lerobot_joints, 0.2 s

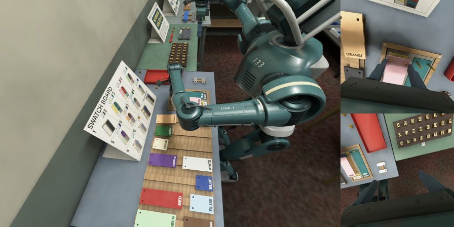R joints 124 80 -92 114 -71 116 -141, 333 -377 1088, 0 0 -100, -1 -100 0, 110. L joints 81 8 -91 85 -98 87 76, 443 -33 846, 0 0 -100, -1 -100 0, 57. Torso joints 344. Base. Camera 361 584 1515, 12 -60 -79, -99 -13 -5
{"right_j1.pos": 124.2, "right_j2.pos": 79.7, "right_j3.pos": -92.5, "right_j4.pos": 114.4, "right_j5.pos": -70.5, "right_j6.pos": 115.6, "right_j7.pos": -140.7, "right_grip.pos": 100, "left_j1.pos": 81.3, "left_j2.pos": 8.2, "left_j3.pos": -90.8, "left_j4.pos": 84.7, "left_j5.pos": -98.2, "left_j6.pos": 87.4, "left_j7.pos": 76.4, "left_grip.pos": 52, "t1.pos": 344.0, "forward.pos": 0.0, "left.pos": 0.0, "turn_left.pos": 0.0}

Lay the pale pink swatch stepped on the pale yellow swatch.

{"right_j1.pos": 124.3, "right_j2.pos": 79.7, "right_j3.pos": -92.4, "right_j4.pos": 114.4, "right_j5.pos": -70.5, "right_j6.pos": 115.6, "right_j7.pos": -140.7, "right_grip.pos": 100, "left_j1.pos": 81.2, "left_j2.pos": 8.4, "left_j3.pos": -90.8, "left_j4.pos": 85.4, "left_j5.pos": -98.3, "left_j6.pos": 87.4, "left_j7.pos": 76.8, "left_grip.pos": 42, "t1.pos": 344.0, "forward.pos": -0.1, "left.pos": 0.0, "turn_left.pos": 0.0}
